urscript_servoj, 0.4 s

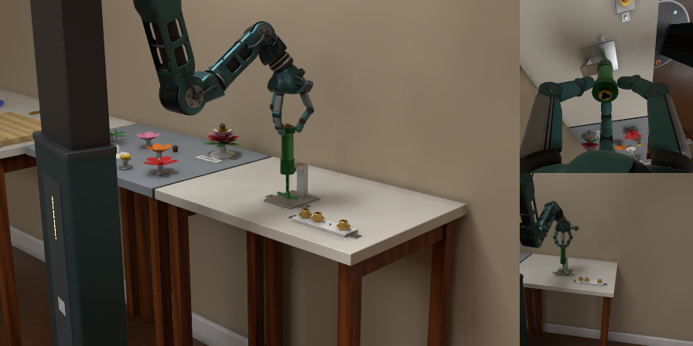R joints -10 7 116 -24 -90 -148, 450 23 203, -1 0 -100, -88 48 1, 40, tips 0 -30 152, 24 14 152, -24 14 152. Torso joints 821. Base. Camera -654 -1651 663, 50 82 -28, 85 -52 -1
servoj([-0.1798, 0.1226, 2.0230, -0.4156, -1.5771, -2.5848])
rq_move(185)
set_thumb([0.000, -0.030, 0.152])
set_index([0.024, 0.014, 0.152])
set_middle([-0.024, 0.014, 0.152])
set_torso([0.821])
set_base([0.000, 0.000, 0.0000])

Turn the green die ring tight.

servoj([-0.1281, 0.0939, 2.0582, -0.2251, -1.4857, -2.8528])
rq_move(213)
set_thumb([0.000, -0.021, 0.150])
set_index([0.013, 0.007, 0.148])
set_middle([-0.015, 0.008, 0.149])
set_base([0.000, 0.000, 0.0001])
